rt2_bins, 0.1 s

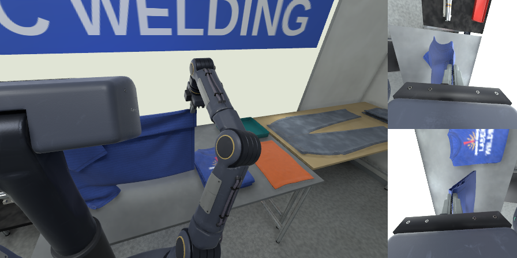R 507 -320 1258, 42 0 -91, -91 -1 -42, 3. L 505 298 1258, 42 1 -91, 91 1 42, 4. Base. Camera -175 -94 1614, 80 -28 -54, -31 -95 3

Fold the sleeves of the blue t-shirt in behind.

0 135 128 120 128 128 128 255 136 128 120 128 128 128 255 128 128 128
